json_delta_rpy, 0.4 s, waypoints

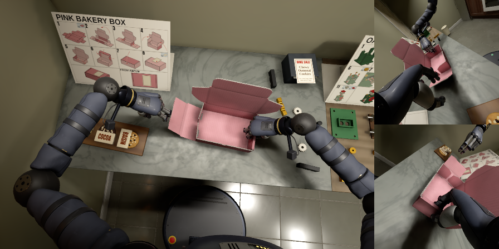R 468 -100 46, 0 0 -100, 8 100 0, 4, tips 15 37 125, 24 56 125, 5 56 125, -10 40 59, -22 40 54. L 481 279 139, 0 -13 -99, 1 99 -13, 44, tips 15 -17 124, 24 -76 126, 6 -77 125, -10 -40 66, -22 -39 59. Base. Camera 245 155 947, 26 1 -97, 10 -100 1

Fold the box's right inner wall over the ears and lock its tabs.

{"right": {"position": {"x": 10.1, "y": 0.1, "z": -0.2}, "rotation": {"roll": 0.0, "pitch": 0.0, "yaw": 5.0}, "grip": 0.00, "thumb": {"thumb_x": 2.0, "thumb_y": 18.9, "thumb_z": -6.9}, "index": {"index_x": -1.4, "index_y": -9.0, "index_z": -3.7}, "middle": {"middle_x": -0.3, "middle_y": -9.4, "middle_z": -4.7}, "ring": {"ring_x": 0.0, "ring_y": 1.5, "ring_z": -3.0}, "little": {"little_x": -0.2, "little_y": 1.6, "little_z": -2.8}}, "left": {"position": {"x": -24.4, "y": 1.3, "z": -0.2}, "rotation": {"roll": -0.5, "pitch": -0.1, "yaw": 5.0}, "thumb": {"thumb_x": 0.1, "thumb_y": -0.1, "thumb_z": 0.0}, "index": {"index_x": 0.0, "index_y": -0.1, "index_z": 0.0}, "middle": {"middle_x": 0.0, "middle_y": -0.1, "middle_z": 0.0}, "ring": {"ring_x": 0.0, "ring_y": 0.1, "ring_z": -0.3}, "little": {"little_x": 0.3, "little_y": 0.3, "little_z": 0.3}}}
